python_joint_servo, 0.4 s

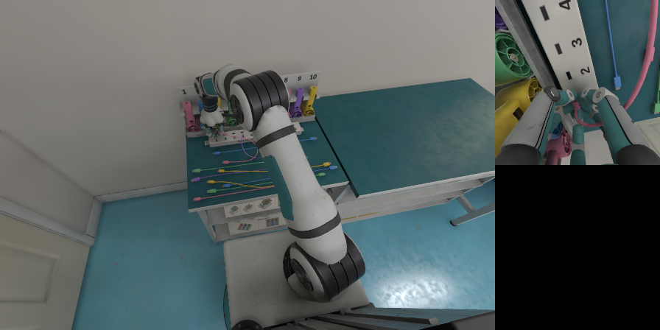R joints -18 50 72 0 57 -91, 686 209 50, 0 0 -100, -33 95 0, 8, tips 0 -14 145, 9 -3 143, 6 8 143, -6 11 145, -11 -3 144. Torso joints 622. Base. Head -10 56. Camera 12 175 756, 55 -10 -83, -17 -99 0
arm.servo_j([-0.320, 0.873, 1.263, 0.003, 1.003, -1.584])
arm.gripper.move(0.008)
arm.move_thumb(0.000, -0.014, 0.145)
arm.move_index(0.009, -0.003, 0.143)
arm.move_middle(0.006, 0.008, 0.143)
arm.move_ring(-0.006, 0.011, 0.145)
arm.move_little(-0.011, -0.003, 0.144)
torso.move(0.622)
base.move(0.000, 0.000, 0.000)
head.move(-0.172, 0.973)

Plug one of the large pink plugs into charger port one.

arm.servo_j([-0.319, 0.887, 1.262, 0.003, 0.993, -1.586])
arm.gripper.move(0.005)
arm.move_thumb(0.000, 0.005, 0.133)
arm.move_index(-0.011, 0.004, 0.127)
arm.move_middle(-0.008, -0.010, 0.127)
arm.move_ring(0.008, -0.011, 0.126)
arm.move_little(0.012, 0.004, 0.127)
